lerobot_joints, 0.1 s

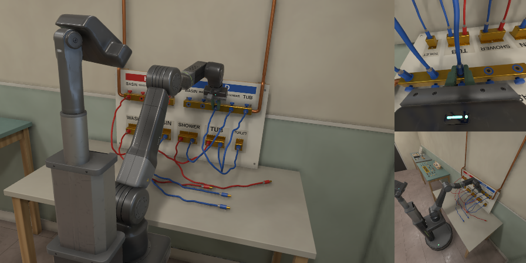R joints 9 40 41 4 70 -9, 757 -161 1140, 49 -1 -87, 1 100 0, 16. Torso joints 397. Base. Camera -701 -381 1531, 92 19 -34, 23 -97 6
{"j1.pos": 9.0, "j2.pos": 40.4, "j3.pos": 41.2, "j4.pos": 4.2, "j5.pos": 69.5, "j6.pos": -8.7, "grip.pos": 15, "t1.pos": 396.6, "forward.pos": 0.0, "left.pos": 0.0, "turn_left.pos": 0.0}

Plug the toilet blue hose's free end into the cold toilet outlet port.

{"j1.pos": 8.8, "j2.pos": 41.4, "j3.pos": 39.8, "j4.pos": 4.2, "j5.pos": 69.5, "j6.pos": -8.6, "grip.pos": 0, "t1.pos": 396.7, "forward.pos": 0.2, "left.pos": 0.0, "turn_left.pos": 0.0}
